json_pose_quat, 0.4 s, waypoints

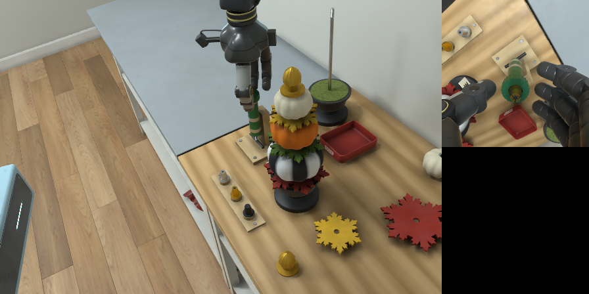R 627 425 179, -1 0 -100, 41 91 0, 52, tips 0 -38 175, 30 36 178, 0 37 178, -30 37 178. Camera 479 -327 730, 5 73 -68, 97 -21 -15
{"arm": {"position": [0.627, 0.425, 0.179], "rotation": [0.003, -0.210, -0.978, -0.001], "gripper": 0.052, "thumb": [0.000, -0.038, 0.175], "index": [0.030, 0.036, 0.178], "middle": [0.000, 0.037, 0.178], "ring": [-0.030, 0.037, 0.178]}}

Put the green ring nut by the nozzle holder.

{"arm": {"position": [0.625, 0.426, 0.179], "rotation": [0.002, -0.576, -0.817, 0.003], "thumb": [0.000, -0.038, 0.176]}}
